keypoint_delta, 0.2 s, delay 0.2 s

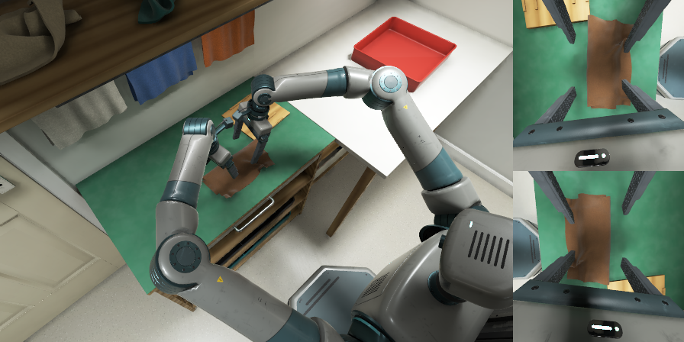R -38 829 605, -24 97 -8, -55 -6 84, 112. L -119 830 534, 11 97 23, 77 6 -63, 112. Base. Camera 903, 0 85 52, 100 0 0

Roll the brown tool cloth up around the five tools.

R475499509544496502506511485 L494497526493497454514513490 B500500500
